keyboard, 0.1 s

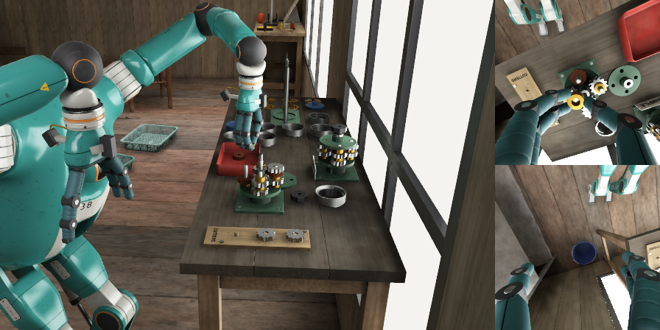R -241 386 685, 1 100 0, 33 0 94, 126, tips 0 -75 146, 12 74 147, -12 74 147. L 10 451 1165, 0 100 0, 48 0 87, 16, tips 0 17 145, 12 -17 146, -12 -16 146. Base. Camera 633, 0 41 91, 100 -1 0

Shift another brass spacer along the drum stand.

L> d6 s6 e10 x14
